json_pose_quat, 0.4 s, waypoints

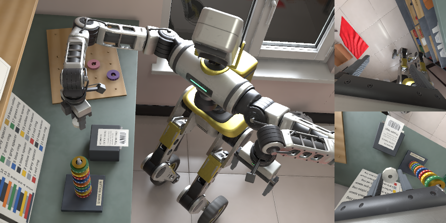R 480 -199 234, 0 0 -100, 14 99 0, 41. L 260 338 285, 0 0 -100, 0 -100 0, 110. Base. Camera 917 488 1323, -50 -37 -78, -69 72 9
{"right": {"position": [0.480, -0.199, 0.234], "rotation": [0.002, -0.072, -0.997, 0.000], "gripper": 0.041}, "left": {"position": [0.260, 0.338, 0.285], "rotation": [0.001, -1.000, -0.001, 0.000], "gripper": 0.110}, "base": [0.000, 0.000, 0.000]}

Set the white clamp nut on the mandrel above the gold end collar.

{"right": {"position": [0.540, -0.125, 0.265], "rotation": [0.002, -0.002, -1.000, -0.001], "gripper": 0.031}, "left": {"rotation": [0.000, -1.000, -0.001, 0.000]}}
